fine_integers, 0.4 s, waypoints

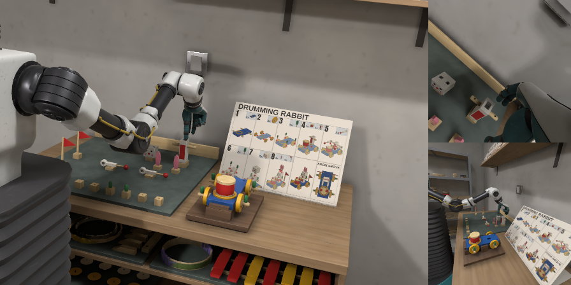R 683 -274 151, -1 1 -100, 99 13 -1, 66, tips 15 7 125, 24 87 125, 6 87 125, -10 41 66, -21 39 60. Base. Camera -916 -798 690, 92 24 -32, 29 -95 9
68335,-27423,15139,-20635,-23439,-8,6575,1509,663,12458,2410,8750,12531,621,8726,12537,-979,4051,6606,-2148,3887,5969,0,0,0

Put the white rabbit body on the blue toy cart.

71024,-25327,13488,-21869,-22386,-9,6549,1508,638,12458,2414,8749,12531,620,8718,12540,-986,4030,6546,-2126,3940,5915,-2,-5,-1
